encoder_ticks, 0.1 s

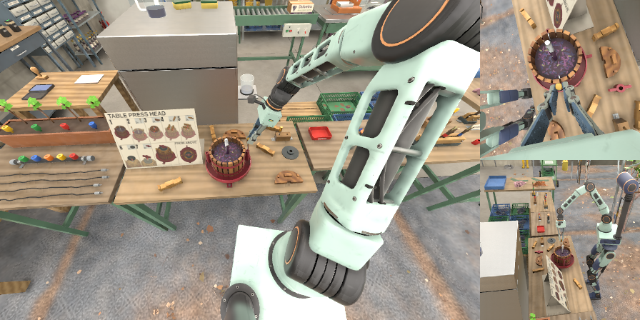R joints 16 32 29 106 10 47 -99, 478 162 1005, -9 38 -92, 98 19 -2, 15. Torso joints 416. Base. Camera -9 145 1541, 56 8 -82, 14 -99 0
2233,2417,2381,3254,2167,2585,924,15,416,0,0,2048

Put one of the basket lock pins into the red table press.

2230,2439,2377,3259,2161,2560,919,0,416,0,0,2048
